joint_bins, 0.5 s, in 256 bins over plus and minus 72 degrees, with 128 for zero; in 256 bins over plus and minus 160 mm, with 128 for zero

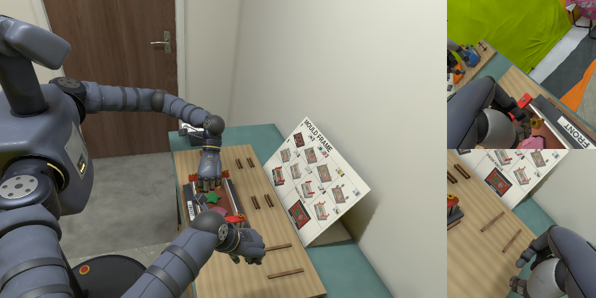R joints 86 74 -88 118 65 -59 39, 517 -305 184, 0 -1 -100, 98 19 0, 4, tips 15 33 124, 16 61 125, 6 44 74, -10 40 65, -22 39 60. L joints 70 25 -72 91 104 -69 -49, 468 -26 151, -4 -10 -99, 30 95 -10, 0, tips 13 -38 124, 17 -51 125, 6 -43 71, -10 -40 63, -20 -37 58. Torso joints 709. Base. Camera 328 -667 847, 23 75 -62, 97 -24 7

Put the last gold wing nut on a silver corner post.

128 128 128 128 128 128 128 12 128 128 128 128 128 128 128 128 128 128 128 128 128 128 128 128 110 121 120 114 141 148 1 128 128 128 128 128 128 128 128 128 128 128 128 128 128 128 127 128 128 128
